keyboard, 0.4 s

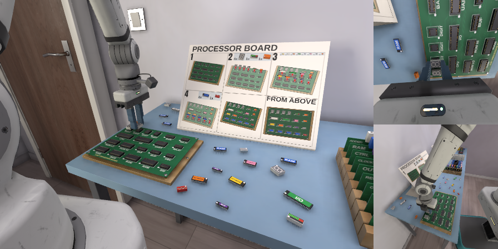R -181 278 600, -1 100 0, -43 0 -90, 24. Base. Camera 324, -3 44 90, 100 6 0

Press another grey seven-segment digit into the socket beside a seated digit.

> f5 e1 x24
